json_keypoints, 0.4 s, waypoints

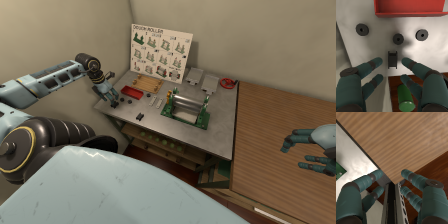R 371 -264 215, 0 0 -100, -51 -86 0, 32, tips 19 -24 131, 19 24 131, -19 24 131, -19 -25 131. L 328 525 66, -1 0 -100, 2 -100 0, 33, tips 19 25 131, 19 -25 131, -19 -25 131, -19 25 131. Base. Head 29 56. Camera 114 35 558, 49 27 -83, 48 -88 0
{"right": {"points": [370.2, -264.1, 334.7, 383.9, -241.7, 214.7, 357.3, -286.9, 214.7], "thumb": [18.6, -24.3, 130.7], "index": [18.6, 24.3, 130.9], "middle": [-18.6, 24.1, 131.0], "ring": [-18.6, -24.7, 131.4]}, "left": {"points": [329.1, 525.6, 185.6, 329.0, 498.8, 65.6, 327.7, 552.1, 65.6], "thumb": [18.6, 24.7, 130.7], "index": [18.6, -24.8, 130.8], "middle": [-18.6, -25.1, 131.1], "ring": [-18.6, 24.9, 131.0]}, "base": [0.0, 0.0, 0.000], "head": [0.498, 0.979]}

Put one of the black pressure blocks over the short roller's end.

{"right": {"points": [370.0, -264.1, 334.8, 383.6, -241.8, 214.8, 357.2, -286.7, 214.8], "thumb": [18.6, -24.9, 130.6], "index": [18.6, 24.1, 130.9], "middle": [-18.6, 24.7, 130.5], "ring": [-18.6, -25.3, 130.6]}, "left": {"points": [327.9, 523.2, 144.0, 328.6, 496.5, 23.9, 327.3, 550.3, 24.0], "thumb": [18.6, 24.9, 130.8], "index": [18.6, -25.2, 130.9], "middle": [-18.6, -24.8, 131.2], "ring": [-18.6, 25.4, 131.1]}, "head": [0.497, 0.979]}
